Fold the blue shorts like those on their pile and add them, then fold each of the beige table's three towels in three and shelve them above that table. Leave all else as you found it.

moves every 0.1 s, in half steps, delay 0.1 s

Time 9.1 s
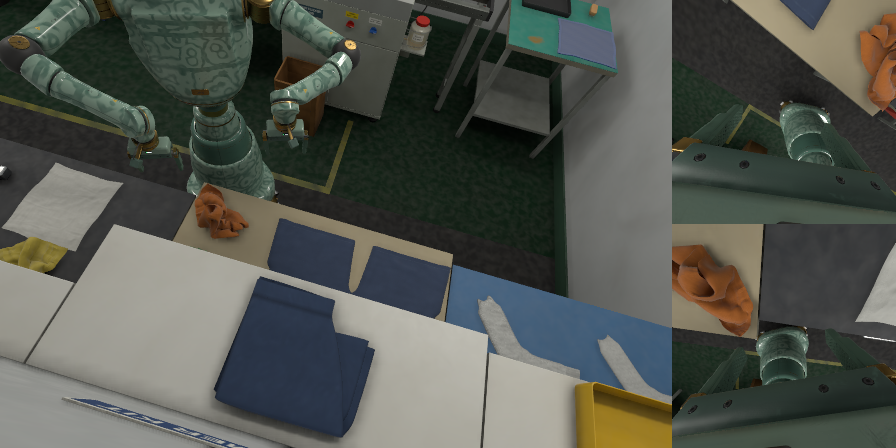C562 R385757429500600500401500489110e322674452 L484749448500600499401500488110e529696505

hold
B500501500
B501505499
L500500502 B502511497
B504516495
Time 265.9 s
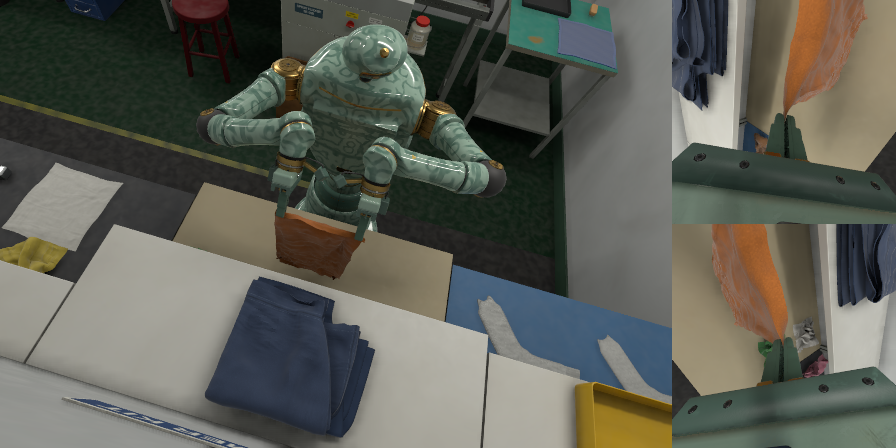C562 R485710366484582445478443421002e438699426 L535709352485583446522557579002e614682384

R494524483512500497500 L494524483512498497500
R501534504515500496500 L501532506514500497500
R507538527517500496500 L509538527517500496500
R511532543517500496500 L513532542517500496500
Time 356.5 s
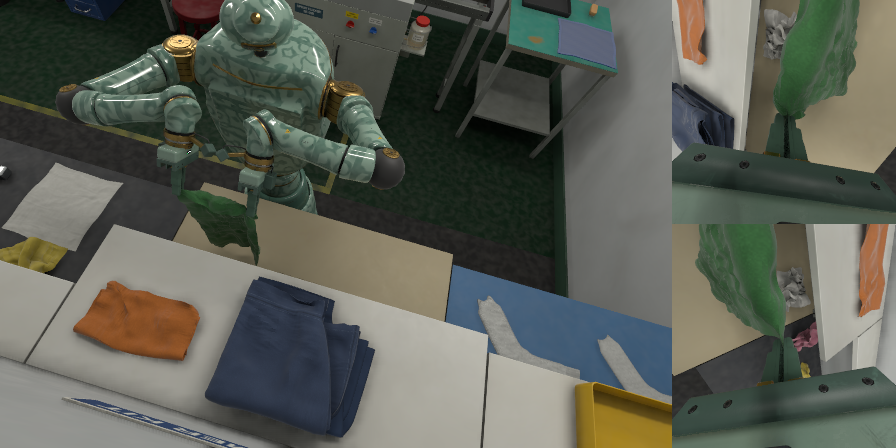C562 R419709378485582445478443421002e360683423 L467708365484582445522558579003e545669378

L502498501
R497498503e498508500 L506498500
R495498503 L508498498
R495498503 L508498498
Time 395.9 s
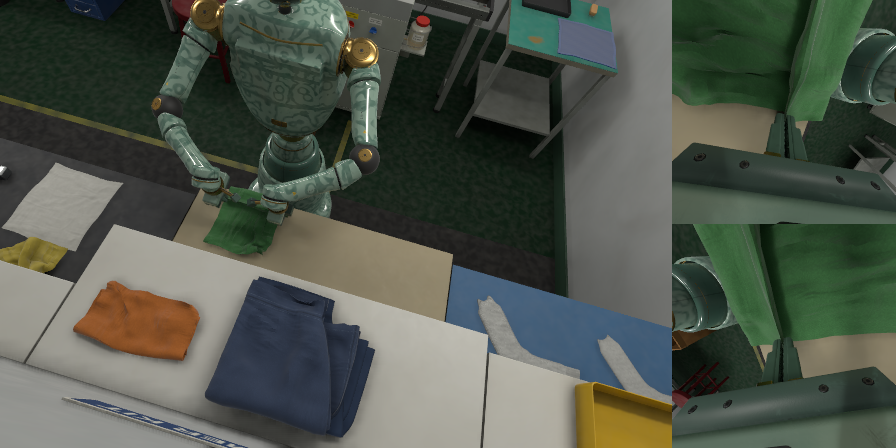C562 R430792424507597524474525407002e388734473 L482791410507597524526475593002e544719422

L499506496
R500502500 L500502500
hold
hold
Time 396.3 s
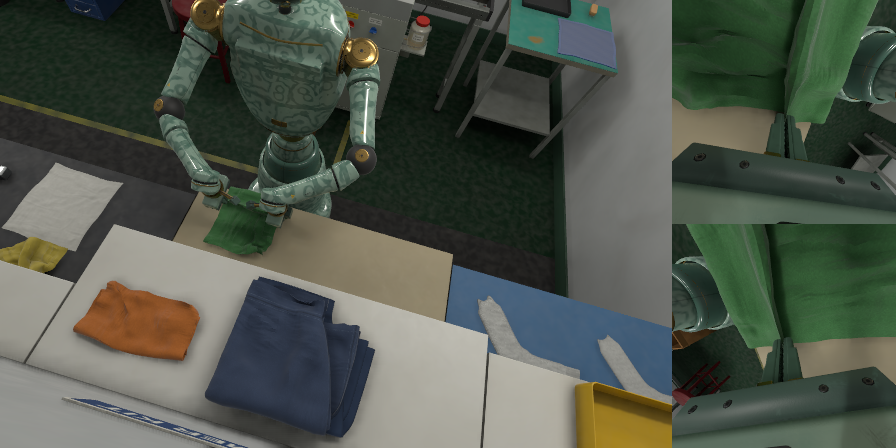C562 R430793424507596525474526407002e390735472 L482792409508597525527474593002e542720423

hold
R499498496500500500510 L499500496500498502510
R498496490500500500519 L496498493500498502519
R497496486498500500500 L495496489
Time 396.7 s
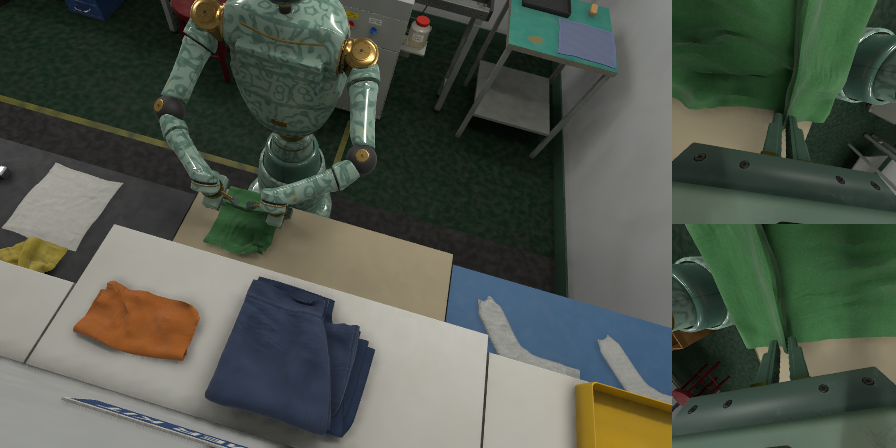C562 R429793423507596525474526407021e390735472 L482793408507597525526474593020e542720423

R496496485498500500506 L494496485498500500506
R494494483496500501500 L495496481496498501500
R495494481494500501505 L495494479494500501504
R496494483495500503500 L495494481494500501500
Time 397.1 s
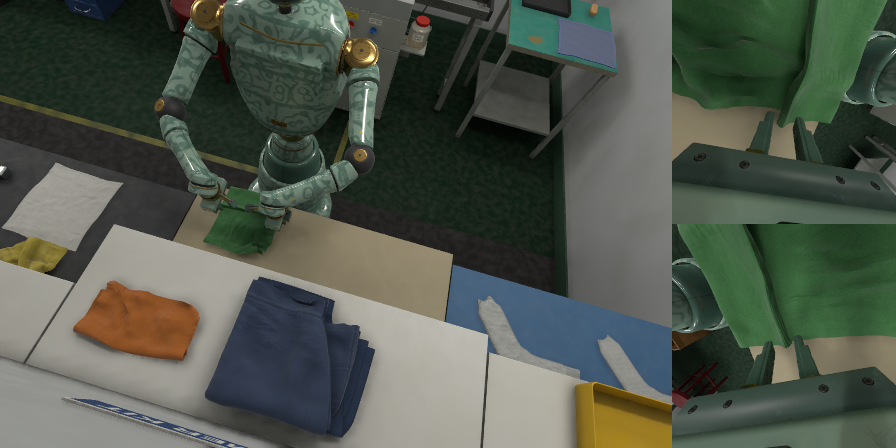C562 R428792419507597523474524406033e391734471 L481792405506597524525475594031e540720422

R496494485497500503500 L496494485
R497494488496500501500 L497494488496500501500
R498496490496500501503 L496494491496500501504
R495492489496500501500 L494492491494500501500
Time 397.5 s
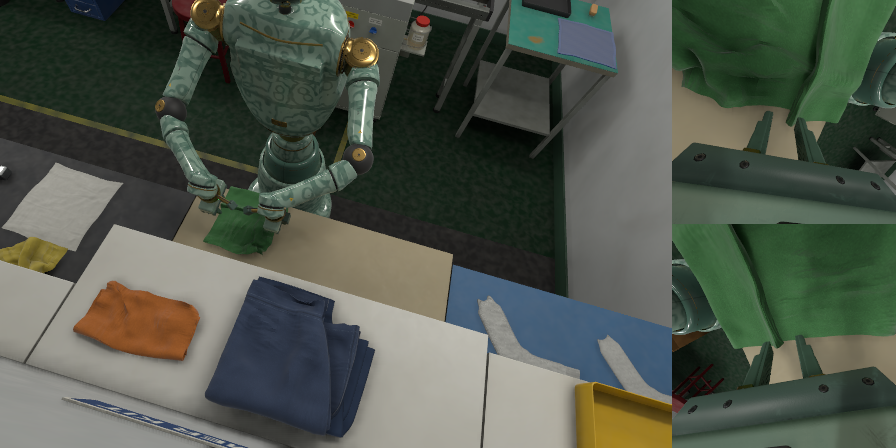C562 R427791416505598520474521406035e392733469 L480791401506598520526479594035e539719422

R496486483494500501500 L490486486494500501500
R493480473490500502500 L486480477490500502500
R492478467486500503504 L481478468488500503504
R488478462485500504500 L478480462487500505500
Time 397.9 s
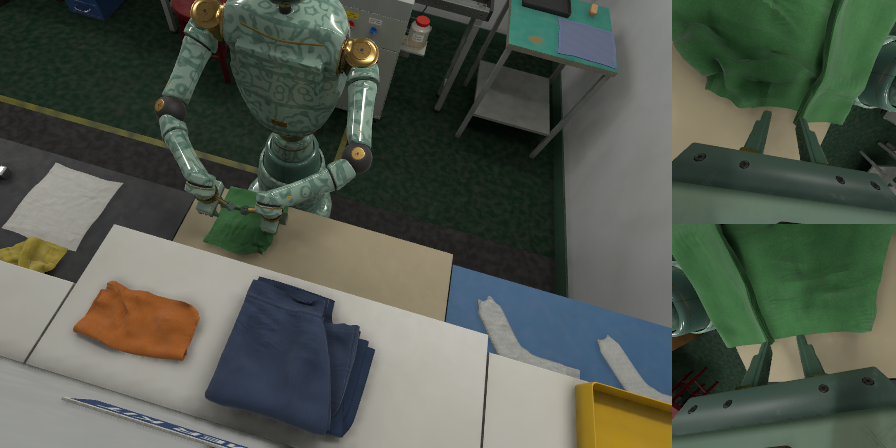C562 R426788411504599515473516405040e392731468 L477788397504599515526484595039e538718422

R489482455485500504500 L475484459485500506500
R490488453486500503500 L475488457486500503500
R490494453490500502500 L475494457488500503500
R491496457492500502500 L476496461490500502500
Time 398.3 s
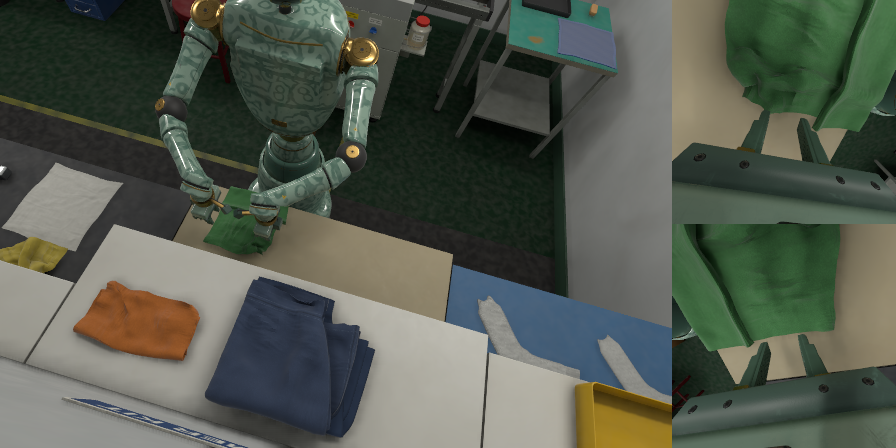C562 R424785402501600505473506404039e394729466 L472785388501600506526494596039e534716421

R493498463492500502503 L479498466492500502503
R495498472492500502500 L485498473494500501500
R497498480 L489498482494500501500
R499498490 L494498491
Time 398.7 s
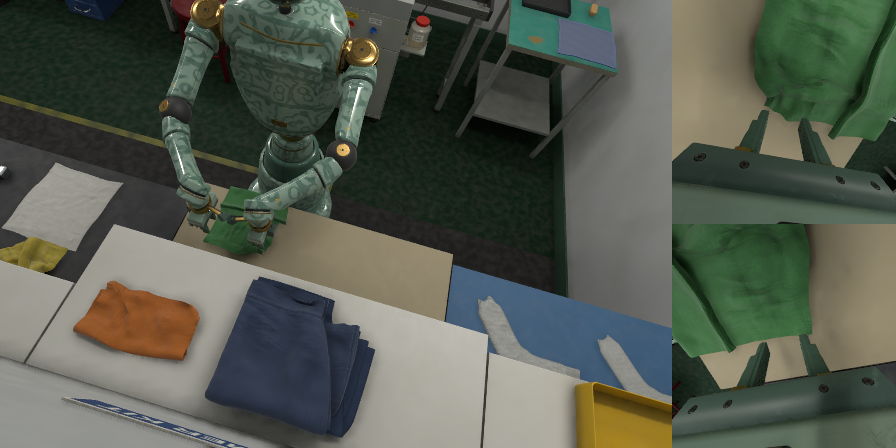C562 R422785394500600501473501404042e398726463 L468785382500600502526499596042e526716422

hold
hold
hold
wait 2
R499502496 L500502498
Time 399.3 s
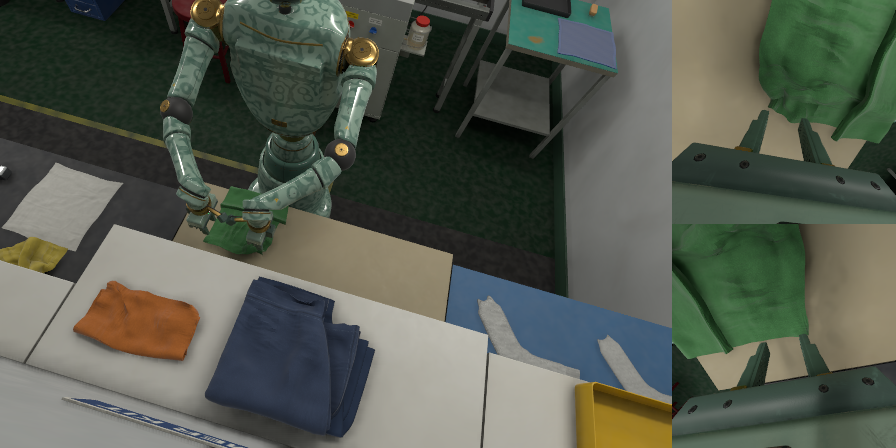C562 R422785393500600500473500404042e399726462 L468785381500600500526500596042e525715422

R498506490500502500500 L497506497
R498512484 L497510497
R497516482 L495514495
R496518483498502500500 L495518495
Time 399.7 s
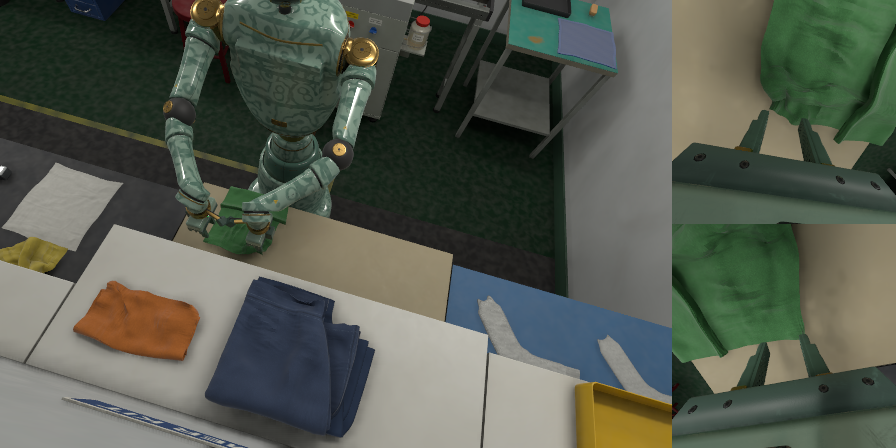C562 R422787391500600501472501404042e402725461 L467786380500600500526500596042e524716423

R496520485 L497520495
R499522488498502500500 L495522495
R500522492 L495522495
R500522494500502500500 L497520497
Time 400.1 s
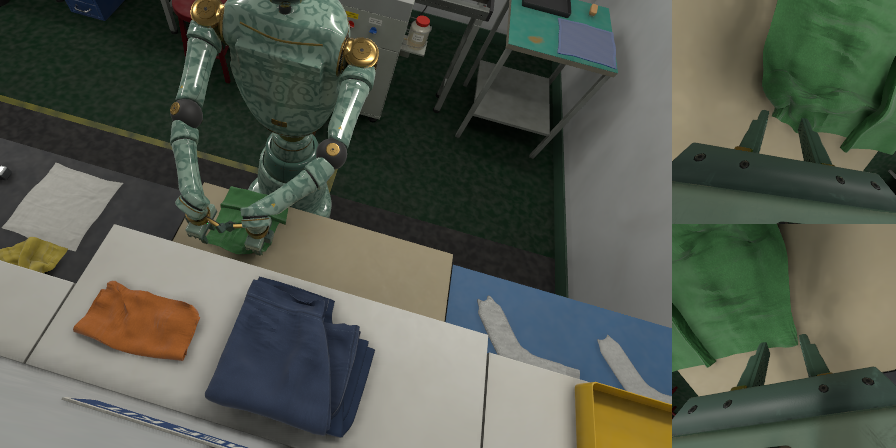C562 R421792388500600500471500404042e408723458 L466791379500600501526500596042e519718425

R499522496 L499520496
R500516498500502500500 L498516499
R500510500 L498510499
hold
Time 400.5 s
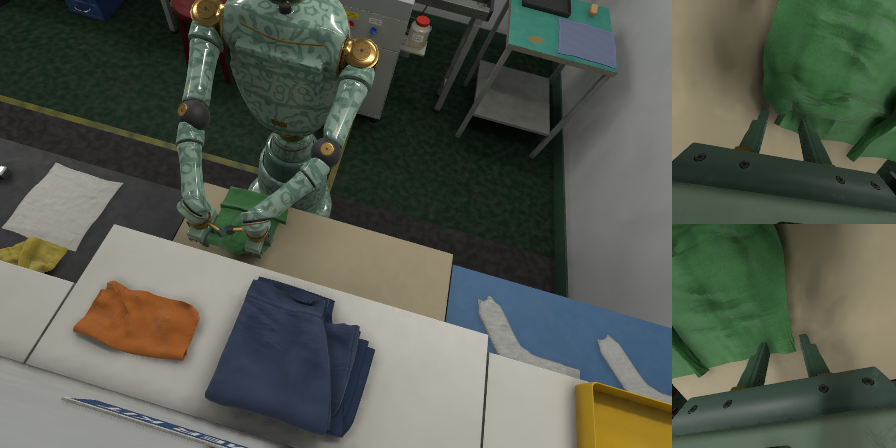C562 R421796387500600500470500405042e414722457 L466795378500600501526499596042e515720427

hold
hold
R500500502 L502500501
R500502502 L500502502
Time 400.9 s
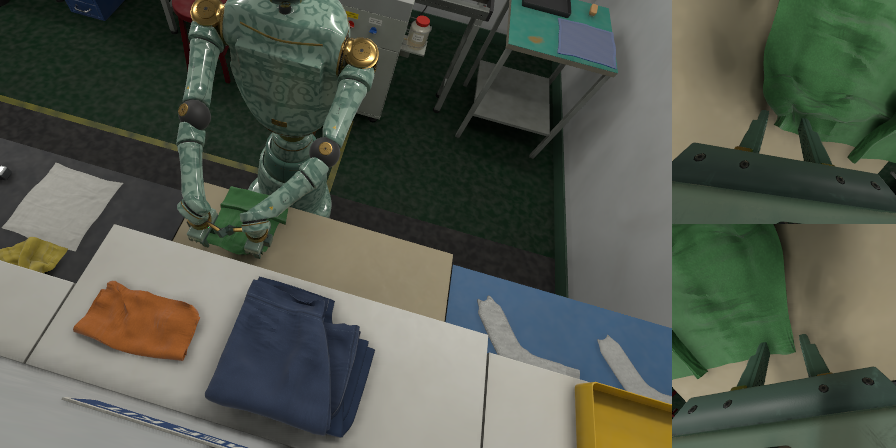C562 R421796387500600500470500405042e415722457 L465796378500600500526500596042e515720427

R500504500 L500504502
R500504500 L500504500
L500504500
L500504502
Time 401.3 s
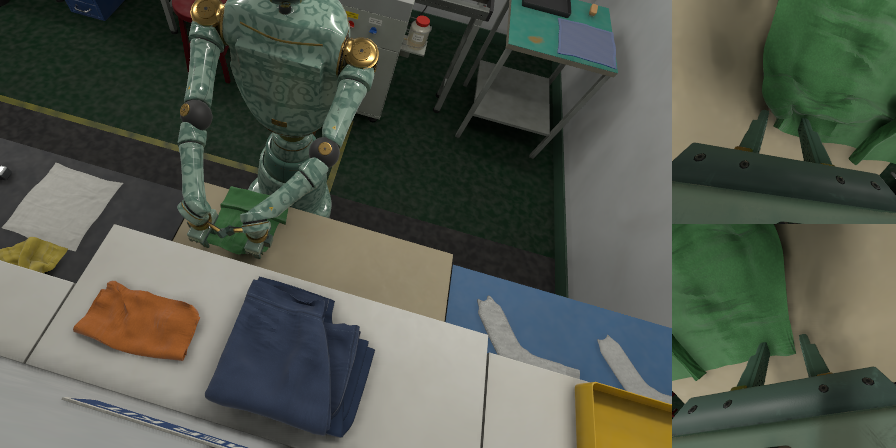C562 R421797387500600500470500405042e416722456 L465797378500600500526500596042e514720427

R500502502 L500504502
R500504502 L500504500
L500504500
hold
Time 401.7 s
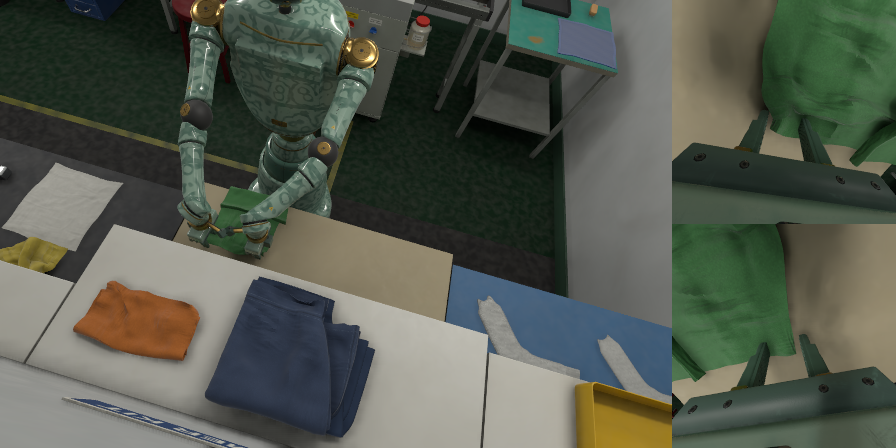C562 R421798387500600500470500405042e416722456 L465797378500600500526500596043e513721428

hold
R500502500
hold
hold
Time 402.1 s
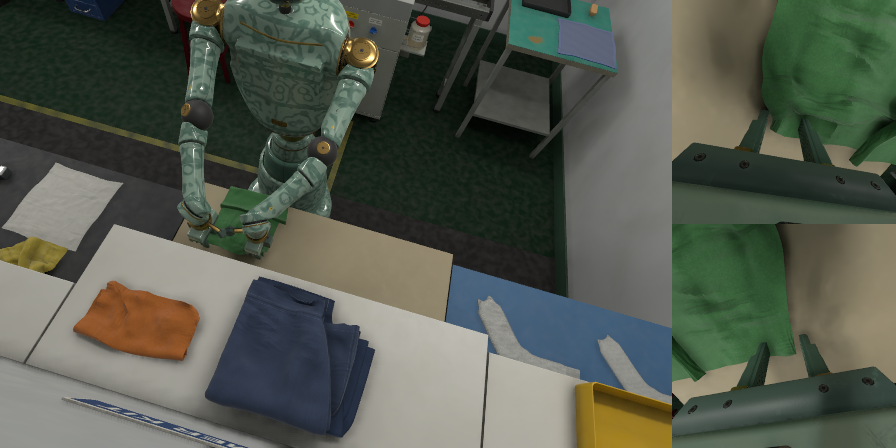C562 R421798387500600500470500405042e417721456 L465797378500600501526499596042e513721428

R500504500
hold
hold
hold
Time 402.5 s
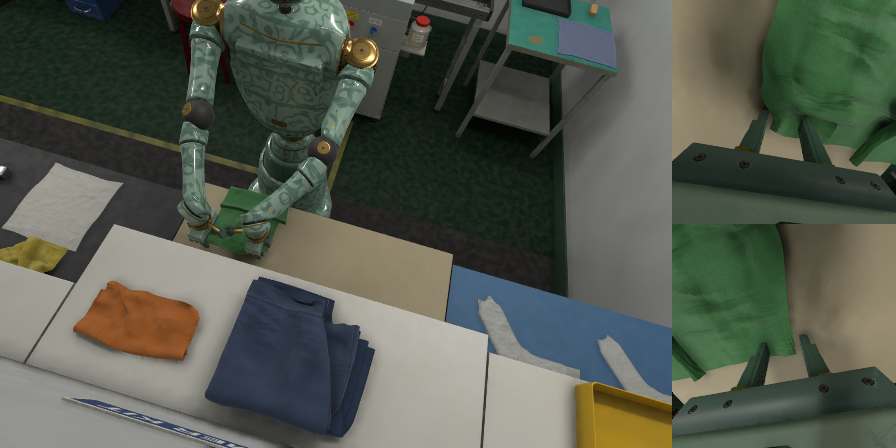C562 R421798387500600500470500405042e418721456 L465797378500600501526499596042e513721428

hold
R500504502498502500492 L500504502500500500492
R501504504 L501504504
R501504506500500500492 L501504506498500500492
R501504506 L501504506
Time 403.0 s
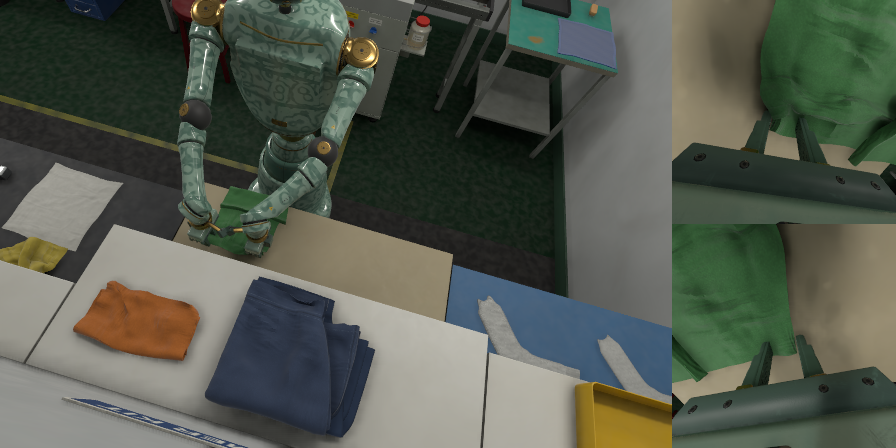C562 R421798388500600500469500405028e415722457 L465797379500600501526499596028e513721428

R501504506500500500492 L503506505500500500492
R502504508 L504506507
R502504508498500500494 L501504506500500500493
R502504508 L502504508
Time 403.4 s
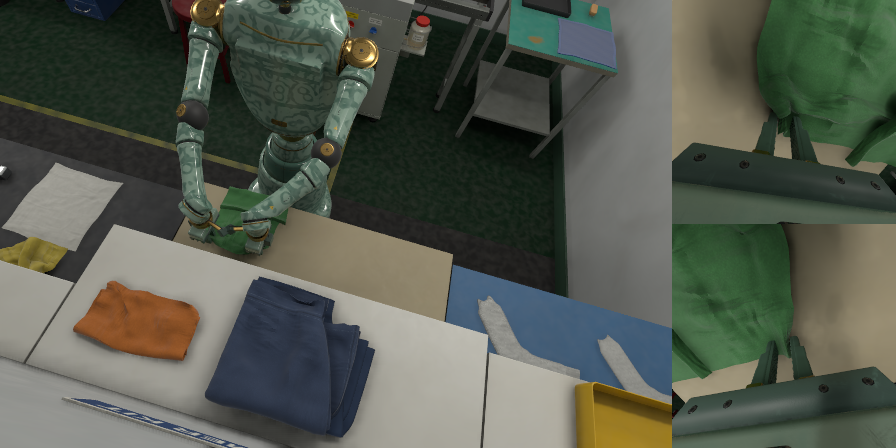C562 R421798389500600500469500405013e413724458 L466797380500600500527499596013e516721427

R502504508500500500496 L501506506500500502496
R502506510 L504504507
R502504508500500500495 L504504507500500500495
R502504508 L504506509
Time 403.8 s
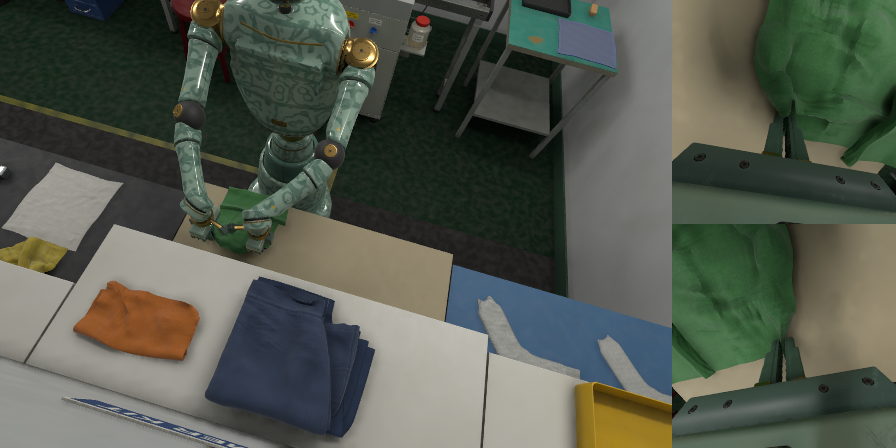C562 R422798390500600499469499405002e409726460 L466797381500600500526500596003e518721426

R502506508
L501504506
R501504506 L501504506
hold
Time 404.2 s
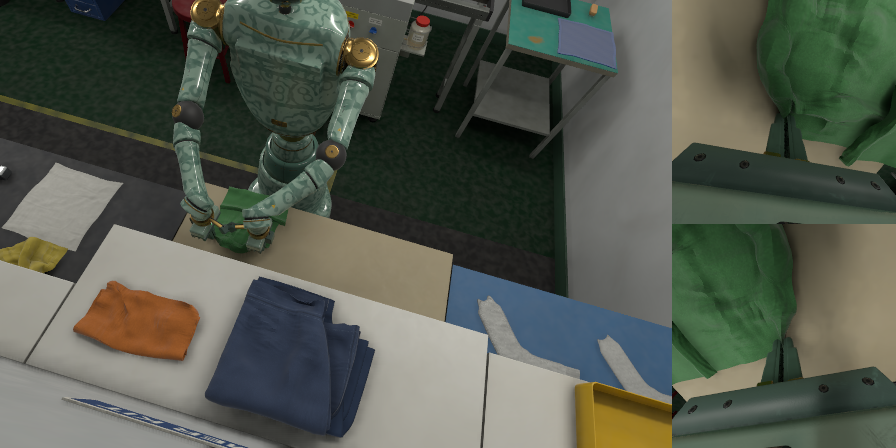C562 R422798390500600499469499405002e408727460 L466797381500600500527500596003e519722426

hold
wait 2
R501496504500498500500 L501496504500500500500
R500486506 L503488505498500500500
R500474506498496500500 L503476503
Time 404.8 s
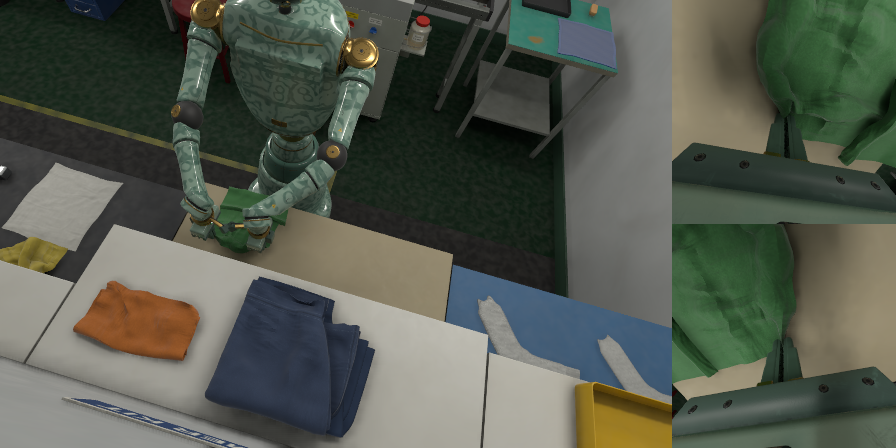C562 R422797391500600499470499405002e407728461 L466797381500600500527500596003e520722426

R500466506496494501500 L505466503496500501500
R500462508494496501500 L505462505492502502500
R503460512490498502500 L508460508490502502500
R504460515488498503500 L509460512489500505500
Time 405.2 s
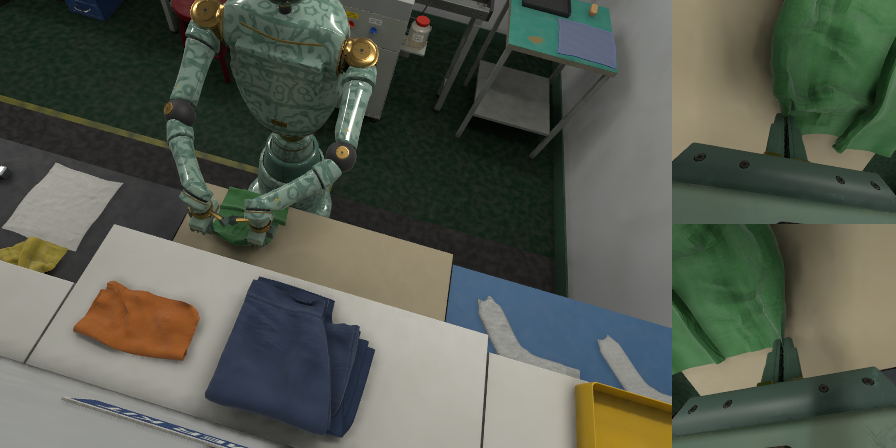C562 R422790392499600495473495404002e401728463 L467790382499600495527505596003e527719423

R504462522486500503500 L513464517487500505500
R505468526486500503500 L513468519486500503500
R507472527487500505500 L512472522486500503500
R507476529487500505500 L512476524485500504500
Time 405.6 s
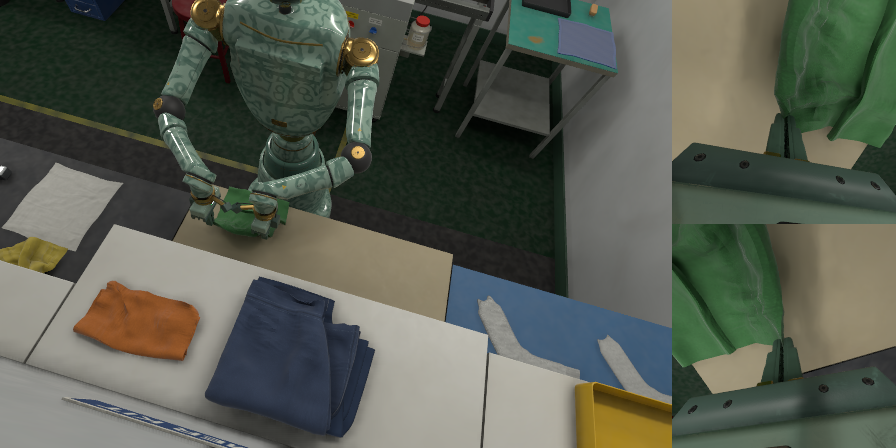C562 R423782397496599485473484405002e392730468 L470782385495599485527516595003e537716421

R510478532485500504500 L513480528485500504500
R511482534483500504500 L514482530485500504500
R509484537483500504500 L514484531485500504500
R510488539485500504500 L514488531483500504500
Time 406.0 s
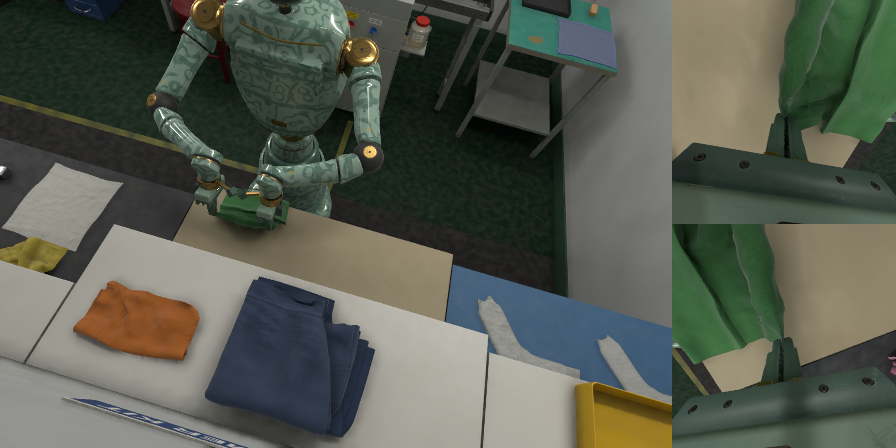C562 R425778404492596473474472408002e385732473 L473778391492596473526528592003e546715421

R510492539485500504500 L514492531483500504500
R509496537483500504500 L512496532483500504500
R509500537481500507500 L513500534483500504500
R509504535481500507500 L513504534481500505500
